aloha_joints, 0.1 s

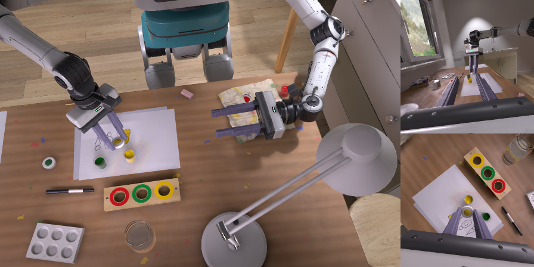R joints 114 62 -116 111 -83 69 7, 466 -271 819, 18 14 -97, 64 -77 0, 35. L joints 46 39 -52 84 -35 57 -87, 499 15 884, 0 -100 0, -100 0 0, 51. Torso joints 227. Base. Camera 924 -100 1629, -47 7 -88, 17 98 -1
[0.795, 0.678, -0.906, 1.469, -0.612, 0.990, -1.521, 0.40, 1.995, 1.090, -2.025, 1.945, -1.449, 1.206, 0.116, 0.28, 0.227, 0.000, 0.000, 0.000]

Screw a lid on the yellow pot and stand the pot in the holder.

[0.795, 0.678, -0.907, 1.470, -0.613, 0.988, -1.521, 0.40, 1.995, 1.089, -2.025, 1.943, -1.446, 1.208, 0.114, 0.19, 0.227, 0.000, 0.000, 0.000]
